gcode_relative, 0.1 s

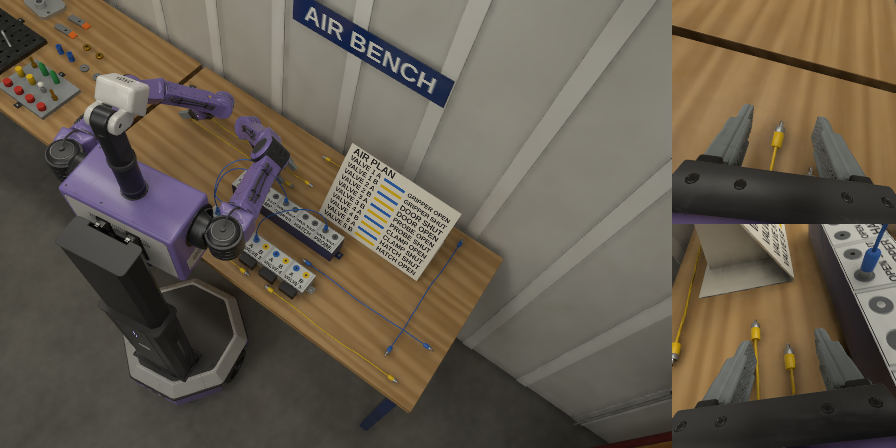R 521 -197 64, -14 -81 -57, -99 17 0, 64. L 599 257 64, 6 78 -62, 100 -8 0, 64. Base. Camera -434 -659 1657, 47 12 -87, 43 -90 11

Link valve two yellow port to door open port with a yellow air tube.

T1 G91 G1 X-0.6 Y-0.8 Z-4.8 A0.0 B0.0 C0.5 S63.7
T2 G91 G1 X0.0 Y0.1 Z-4.7 A0.6 B-0.1 C0.0 S63.7
